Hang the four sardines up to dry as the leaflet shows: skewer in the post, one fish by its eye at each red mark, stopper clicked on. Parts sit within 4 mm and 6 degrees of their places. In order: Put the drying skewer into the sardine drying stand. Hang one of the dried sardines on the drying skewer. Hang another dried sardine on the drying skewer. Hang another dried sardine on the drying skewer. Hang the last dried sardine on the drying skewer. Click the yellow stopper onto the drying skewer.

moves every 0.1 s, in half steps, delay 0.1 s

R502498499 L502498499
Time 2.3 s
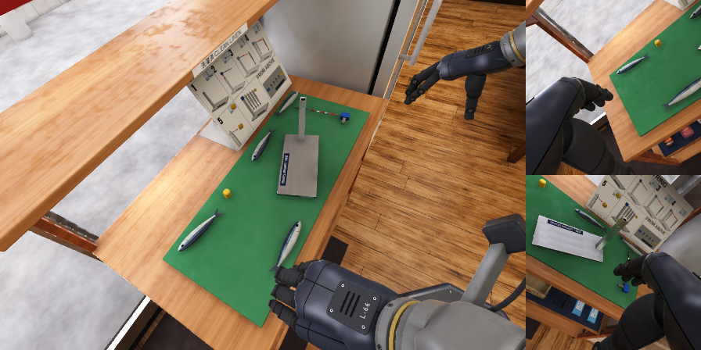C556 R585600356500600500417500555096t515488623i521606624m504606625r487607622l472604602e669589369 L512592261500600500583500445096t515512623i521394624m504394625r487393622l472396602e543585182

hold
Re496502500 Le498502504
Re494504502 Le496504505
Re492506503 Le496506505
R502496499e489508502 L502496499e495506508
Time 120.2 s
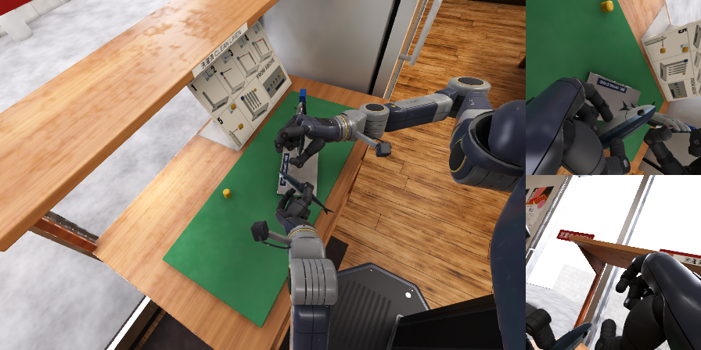C556 R498610335421547461448415502022t517521606i516573608m506543574r490540566l479539560e621622387 L509625327535499594558422478013t517472607i517434608m507455563r490457556l478458551e499665225

R448522518480534465500 L504512511503482537500
R447528517482532464500e413432525 L503514512506484538500e528514500
R445534513484530463500 L503512517508486542500e528514493
R446538510485530462500 L499514522509488543500e532516488
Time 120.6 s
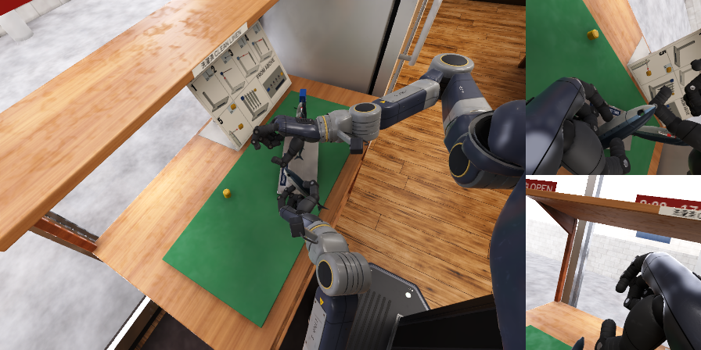C556 R487615341427562472431433529022t517521606i516573608m506543574r490540566l479539560e606609394 L509629330522505597580442485013t518472607i517434608m507455563r490457556l478458551e503668227

R445544509487532461500 L497514527512492544500e534516483
R444546507490530459500 L496512533516494544500e530514480
R446548506493530460500 L495510540519498545500e523508484
R448550507495530459500 L497510543519500542500e518506492
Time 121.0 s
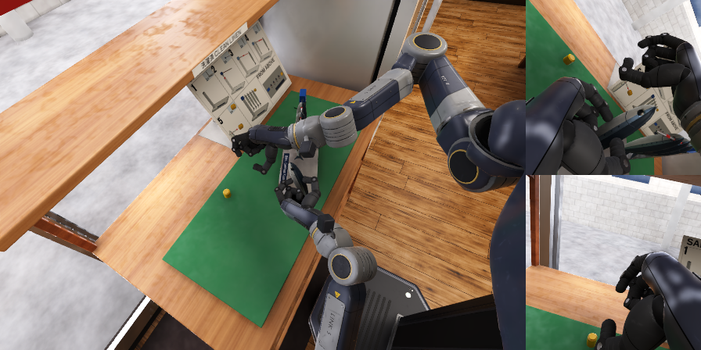C556 R475625344443579479425460552022t517521606i516573608m506543574r490540566l479539560e583595393 L509632337514502599596473487013t518472607i517434608m507455563r490457556l478458551e510671224

R450554506498530460500 L498506536517502529500e521508497
R453554506500530461500 L498504524513504518500e523510500
R456554507505530460500 L497502511506502510500e516508500
R456554507508530461500 Le507502500
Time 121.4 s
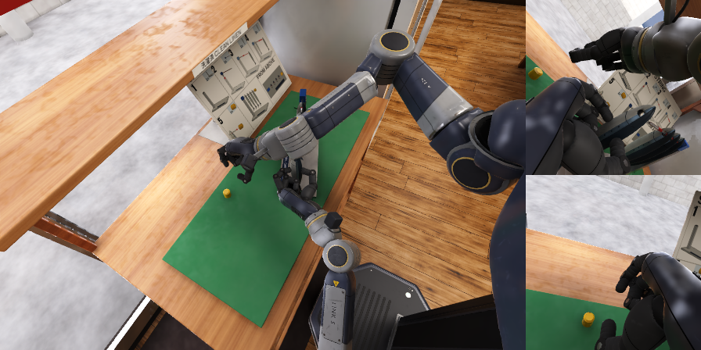C556 R465638346466593487430484570022t517521606i516573608m506543574r490540566l479539560e561589385 L508633345516494598599498483012t518472607i517434608m507455563r490457556l478458551e515672223

R460552507509530463500
R466550508511530466500
R476538507508522474500 Lt499494498
R486524504507514484500
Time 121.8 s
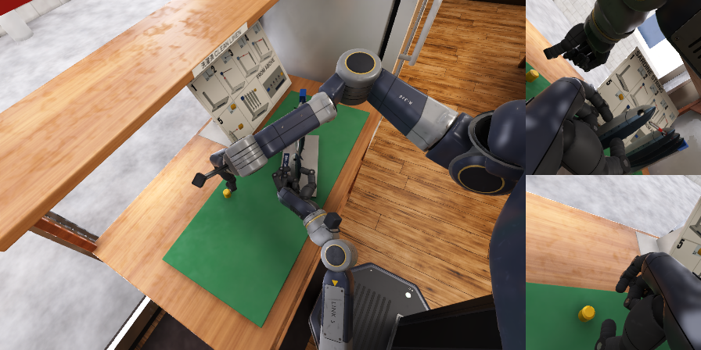C556 R456651349492600497446498584022t517521606i516573608m506543574r490540566l479539560e541591370 L508633345516493598599500484012t518472607i517434608m507455563r490457556l478458551e516673223

R495510503505508493500
hold
hold
hold
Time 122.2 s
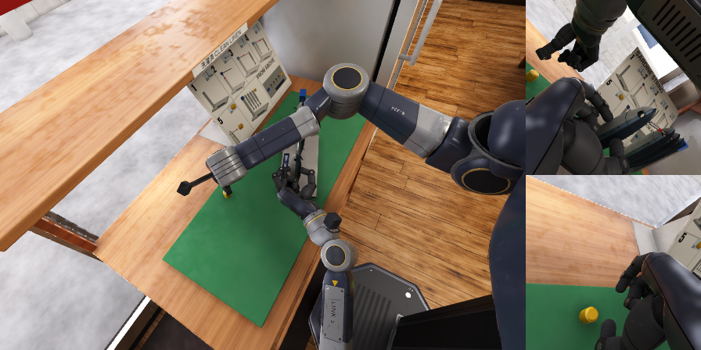C556 R455654349500600500452500588022t517521606i516573608m506543574r490540566l479539560e536593365 L508633345516493598599500484012t517472607i517434608m507455563r490457556l478458551e516673223

R500508500 L504500502502500499500
R502520499 L504500507503498498500e523510508
R504534500 L506498510506498499500e533512513
R504544500 L508498514508500498500e529510514
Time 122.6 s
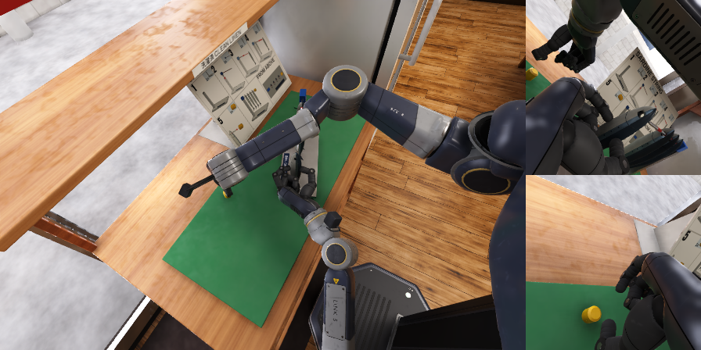C556 R455657349500600500452500587022t517521606i516573608m506543574r490540566l479539560e536594365 L508633347516491598599499484012t517472607i517434608m507455563r490457556l478458551e518674224

R504544500 L507502517
R503538498 L506502518
R502530499 L504498519502498499500
R502526499 L505496520
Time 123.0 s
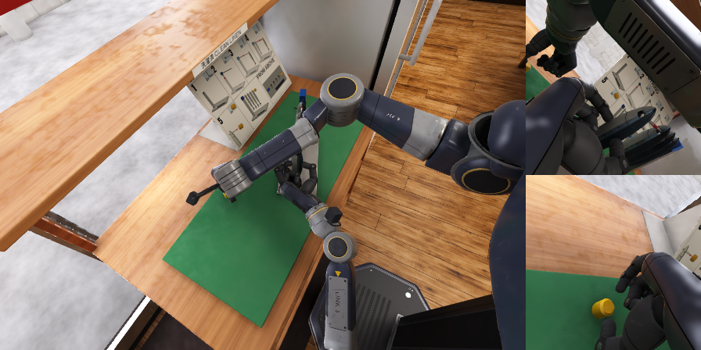C556 R455666349500600500452500588022t517521606i516573608m506543574r490540566l479539560e535599365 L509633350515488598599499484012t517472607i517434608m507455563r490457556l478458551e520675228

R502516499 L506498522500500500500
R502510499e498502497 L505498520
Re498498497 L504498514
L503498510e498500513
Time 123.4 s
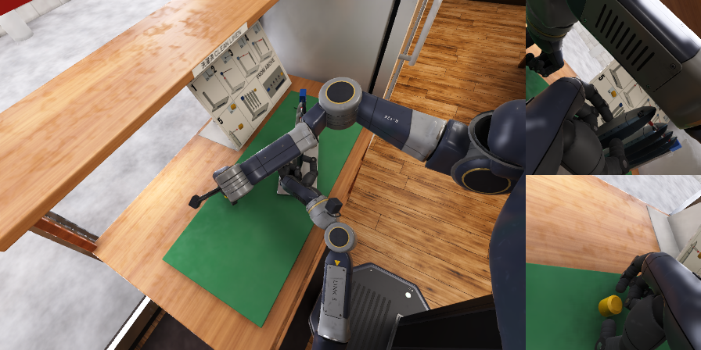C556 R455670350500600500452500588022t517521606i516573608m506543574r490540566l479539560e535601365 L510633355515488598599499485012t517472607i517434608m507455563r490457556l478458551e515673233

hold
hold
hold
Rt501504500i501495500 L503498505
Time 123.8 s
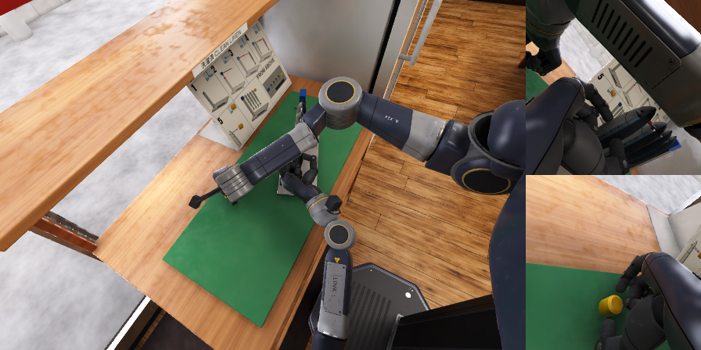C556 R455670349500600500452500588022t517521606i516573608m506543574r490540566l479539560e535601364 L510633356515488598599499485012t517472607i517434608m507455563r490457556l478458551e515673234

Rt501505500 L503498512
Ri501495500 L501498518500502500500
Ri500495500 L502498520e492496518
R501498497t500502500i500495500 L503498517e503500517
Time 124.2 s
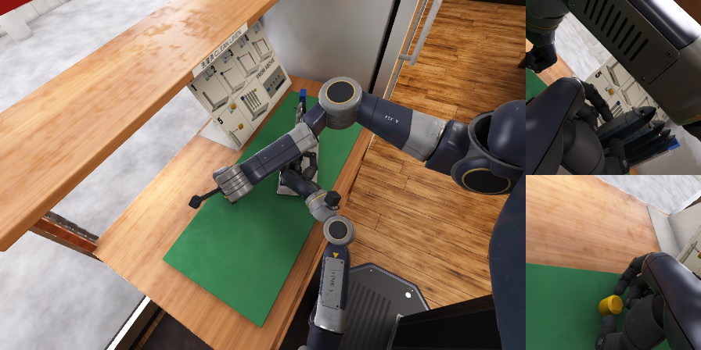C556 R455670349500600500452500587015t517525606i518568608m506543574r490540566l479539560e535601364 L510633360516488598599499484012t517472607i517434608m507455563r490457556l478458551e513672237

Ri501495500 L503498510e506500510
Rt500503500i501494500
Rt500503500i501494499 L502500499
Rt500501500i500499499
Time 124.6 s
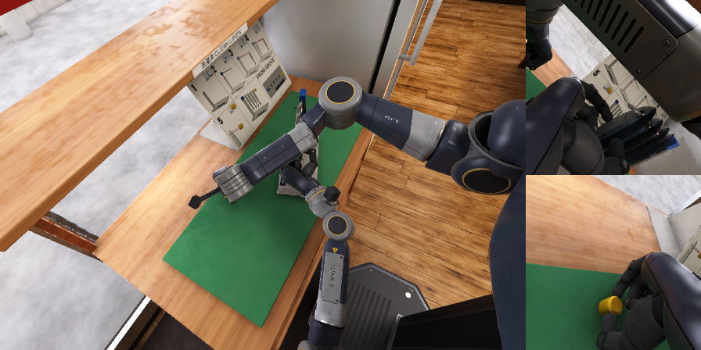C556 R455670349500600500452500587010t517528606i518562609m506543574r490540566l479539560e535601364 L510633362516488598599499484012t517472607i517434608m507455563r490457556l478458551e514672239

Rt500501499i500498498m500500499l500500499
Rt500504498i500496497m501500497r500500497l500500498
Rt501505498i501494497l500500497
Rm500500497r500500497l501500497
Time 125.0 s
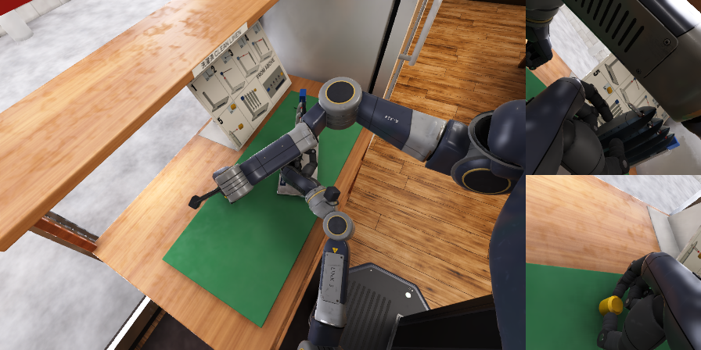C556 R455670349500600500452500588009t517529606i518562608m506543572r490540565l479539559e535601364 L510633362516488598599499484012t517472607i517434608m507455563r490457556l478458551e514672239

Rt500505498i501492497m500500497r500500497
R502496499t500507497i502490496m500500497r500500497l501501497 Lt501496498i501505497
R502492499t501513494i503484492m500500497 Lt500499499i500502499
R502486499t502519490i505479487m500500497r500500497l500500498 Lt500501500i500499500
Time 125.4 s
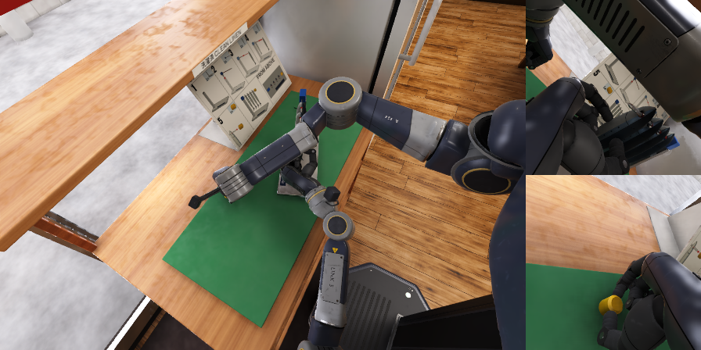C556 R455670349500600500452500587008t518530606i518562608m506543569r490540561l479540555e535601364 L510633362516488598599499484013t517473607i517434608m507455563r490457556l478458551e514672239

R503474498500498500500i504479486m500500497l500500498 Lt499502500i499497500
R506464494497496499500t502521488i505478485m500500497r500501497 Lt499504501i499496500
R512460484495488499500l500501498 Lt499505500i499495500
R521458472493476500500m500501498e520476523 L502500496t500507501i499493500m500501505r500500503l501502502
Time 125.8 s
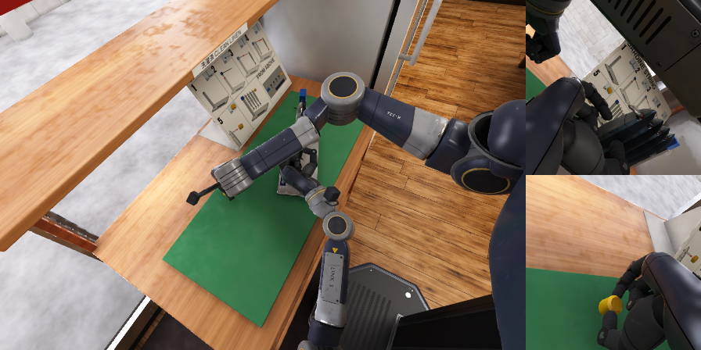C556 R456664348500600499449501586008t518530607i518562609m506543565r490540558l479540553e536599365 L510633362516488598599499484017t516475607i517431608m507455563r490457556l478458551e514672239

R528456461491464501500e530472531 L502500492t500505500m500502507r500501504l501502505
R536456454488456500500i505477485r500501499l500501499e538478538 L502500487t501503499m500502508r500502507l500501504
R536456454489452504500e546486543 L499502478t500501499m500500506l500501503
R533458458490450510500e551490544 L495506468500504500500m500499504r500500503l500500502
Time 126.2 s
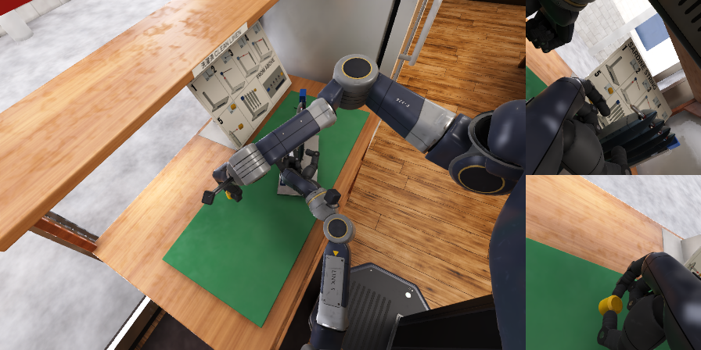C556 R462654339501600492427506568008t518530607i518562609m506544564r490541557l478541551e542593372 L511633360516488598599499484025t516481607i516425608m507457571r490459562l478460555e515672238

R534460462491450517500m500501499r499501499 L499512466498510501500r500500502
R531460466493452520500 L504518470498514501500m500500502r500500502l501500502
R530460471495454524500 L507522475497522499500
R528462477497456527500e560512537 L509520479497528499500r500500502l500500502
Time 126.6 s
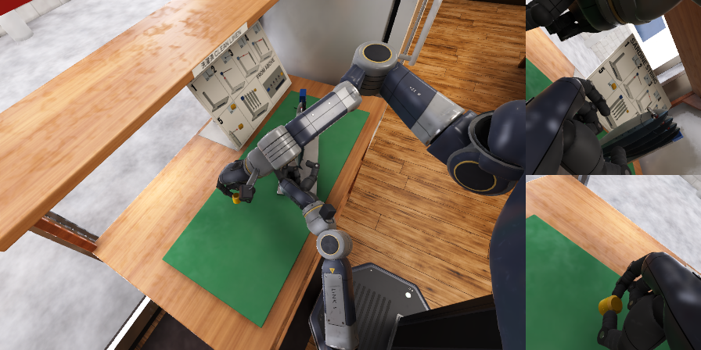C556 R468645331492599486407497536008t518530607i518562609m506545563r490542556l478541551e554592382 L511637353524489596597498475025t516481606i516425608m507456574r490459565l479461557e524676229

R527464480500458532500e564516535 L503518477497530499500r500501501l500500502
R526464481500462537500e565528532 L497520474496532500500
R526464485502468540500e564536528 L491520468494534501500
R527466487504472544500e565548525 L486514464493536500500
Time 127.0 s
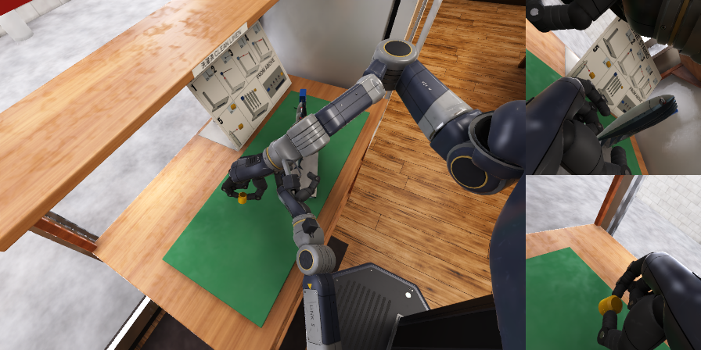C556 R473637327472594481404472506008t518531607i518562609m506545563r490542556l478541551e568596389 L512641348546492588588497453025t516481606i516425608m507457574r490460566l478461560e514672218

R528468488505476545500e567564519 L479508459493538500500
R527470491506484547500e562582511 L474502455493538500500
R525470495509490548500e554602497 L469494453496536500500
R523472496510496545500e548618484 L467490454496534500500
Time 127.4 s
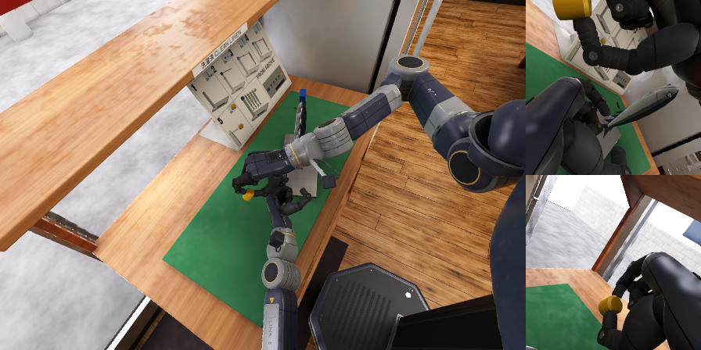C556 R478629325444580480420441489008t518531607i518562609m506545563r490542556l478541551e582610393 L508643338569495572572494431025t516481606i516425608m506457574r490460566l478461560e487650207

R522476499509504543500e540624465 L472490463496526500500
R522478499511510542500 L482490476498516501500
R521478500513516539500 L493494488500508500500
R520480502515522535500
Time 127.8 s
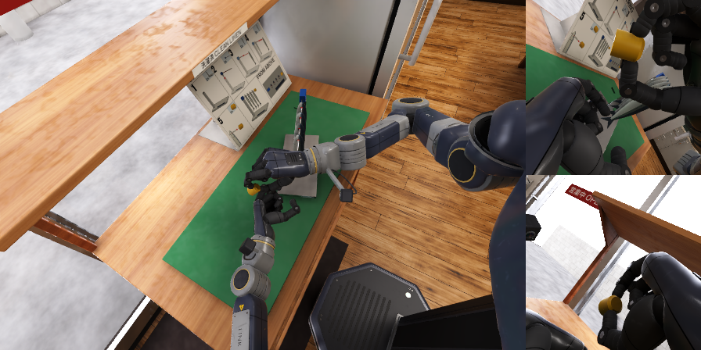C556 R482623325420559489443419486008t518531607i518562609m506545563r490542556l478541551e592637386 L502641331580497560560492420025t516481606i516425608m506457574r490460566l479461560e477631203

R520482502516526532500
R519482505516530528500
R519482505517536522500e504578403
R517484506520540519500e497564403
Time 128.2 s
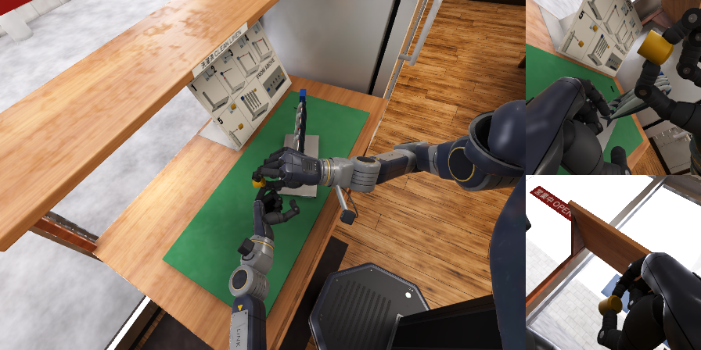C556 R485618327409539513459410486008t518531607i518562609m506545563r490542556l478541551e597661367 L502641330580497559559492420025t516481606i516425608m506457574r490460566l479461560e477630202

R517486506520542514500e489552409
R519488510521546509500e482538420
R519490512523548503500
R519492512524548498500
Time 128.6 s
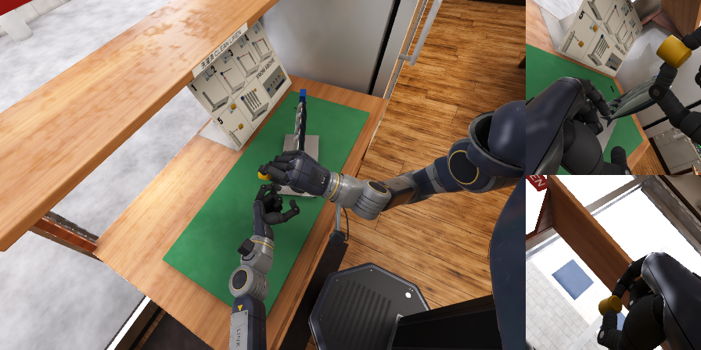C556 R490615330416527548462409484008t518531607i518562609m506545563r490542556l478541551e595672347 L502641330580497559559492420025t516481606i516425608m506457574r490460566l479461560e477631203

R519496512524548493500
R520500514525548490500
R521502516525548488500
R521504516524546486500
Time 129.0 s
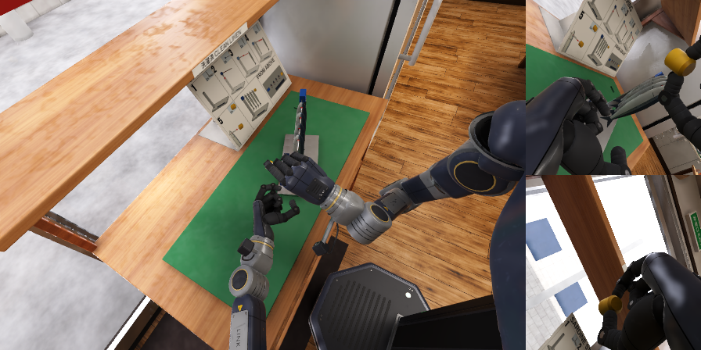C556 R494615334441519579450415484008t518531607i518562609m506545563r490542556l478541551e586674341 L502641330580497559559492420025t516481606i516425608m507457574r490460566l479461560e477631203

R522508515523546487500t501521488r500501500
R523514517522548485500
R523518517520548486500
R526520517518548487500e470490501
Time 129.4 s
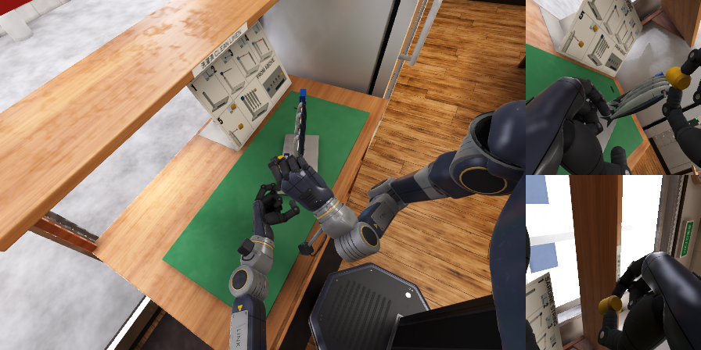C556 R500617339475509596436423491008t518531607i518562609m506545563r490543556l478541551e576672341 L502641330580497559559492420025t516481606i516425608m507457574r490460566l479461560e477631203

R526522517515548489500
R525522516512546493500
R520518514509534495500e490502487
R514512508505522497500e502506483
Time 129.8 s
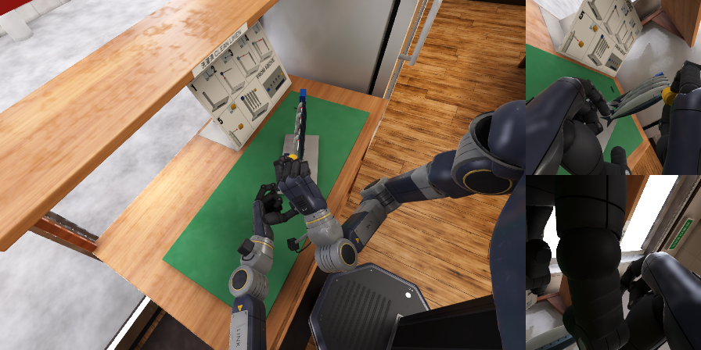C556 R507621342510498600430428506008t518531607i518562609m506545563r490543556l478541551e571670340 L502641330580497560559492420025t516481606i516425608m506457574r490460566l479461560e477631203

R509506504502512499500e502504487
hold
hold
hold
R502500503
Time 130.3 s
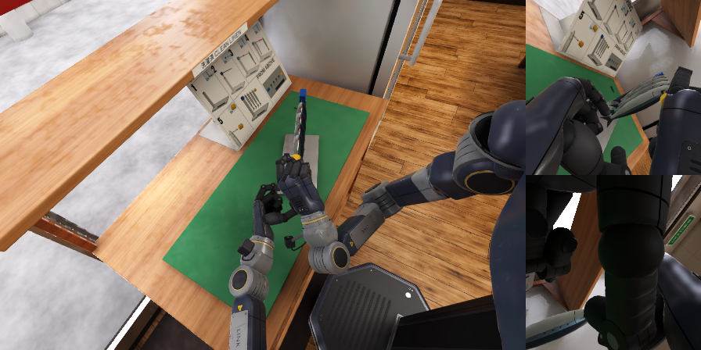C556 R508622343517497598430429510008t518531607i518562609m506545563r490543556l478541551e571671337 L502641330580497559559492420025t516481606i516425608m506457574r490460566l479461560e477631203

R504500507
R506500510502498499500
R505500513
R505500513
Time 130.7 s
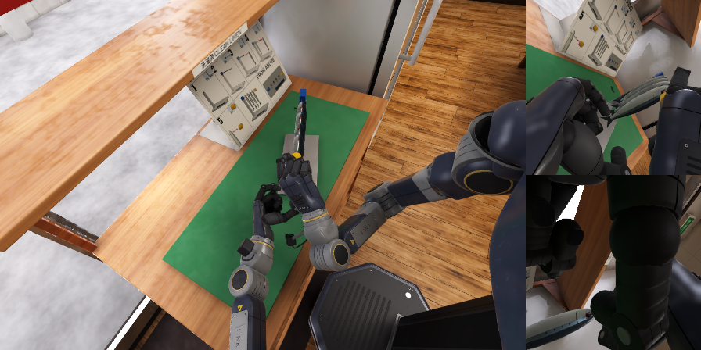C556 R509622345517496599430429509008t518531607i518562609m506545563r490543556l478541551e573672337 L502641330580497560559492420025t516481606i516425608m506457574r490460566l479461560e477631203

R504500511
R504500511
R504500511
R503498510
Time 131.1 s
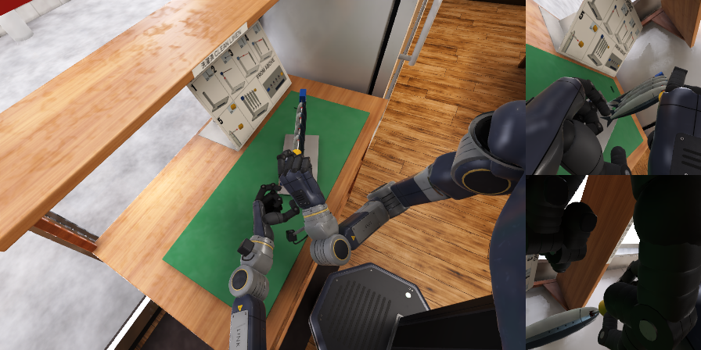C556 R509623348516496599430429509008t518531607i518562609m506545563r490543556l478541551e576673338 L502641330580497559559492420025t516481606i516425608m507457574r490460566l479461560e477631203

R503498510
R504500507
R503500505
hold
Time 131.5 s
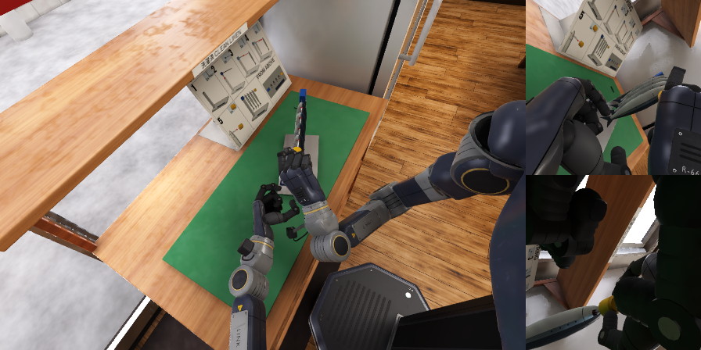C556 R509623349516496599430429509008t517531607i518562609m506545563r490543556l478541551e577673338 L502641330580497559559492420025t516481606i516425608m507457574r490460566l479461560e477631203

hold
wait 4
R505498501
hold
R503500501
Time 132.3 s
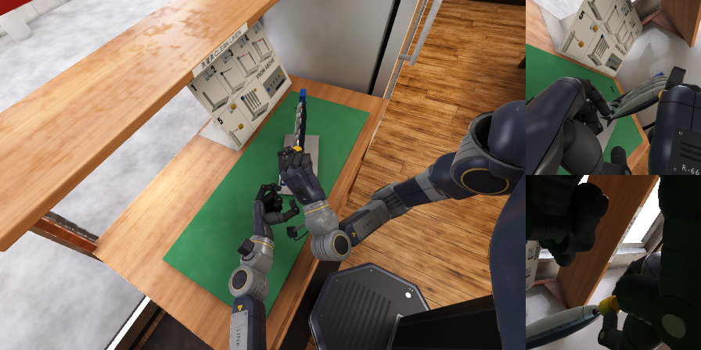C556 R510623350516496599430429509008t517531607i518562609m506545563r490543556l478541551e578673338 L502641330580497559559492420025t516481606i516425608m506457574r490460566l479461560e477631203

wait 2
R503498501
R502498503
R504498507
R505500509
